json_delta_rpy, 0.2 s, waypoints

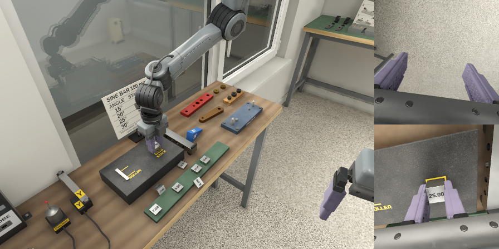R 318 -449 71, 0 0 -100, -97 23 0, 27. L 516 87 318, 0 0 -100, 0 100 0, 94. Base. Camera 809 -60 667, -69 -37 -63, -47 89 -1

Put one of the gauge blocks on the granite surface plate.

{"right": {"position": {"x": 0.3, "y": -0.4, "z": -1.2}, "grip": 0.49}, "left": {"position": {"x": 0.0, "y": -0.1, "z": 0.0}}}
